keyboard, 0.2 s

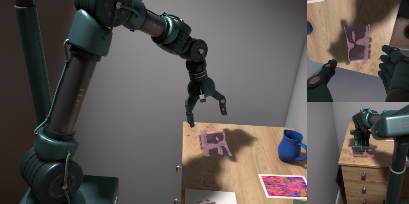R 196 551 950, 28 96 -1, -96 28 5, 97, tips 0 -58 145, 35 58 147, 12 58 147, -12 58 147, -35 58 147. Camera 1532, 0 47 88, 100 -1 0

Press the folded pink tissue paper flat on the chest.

> a24 r12 s28 l6 z21 thumb 0 -6 0 index 0 6 0 middle 0 6 0 ring 0 5 0 little 0 6 0
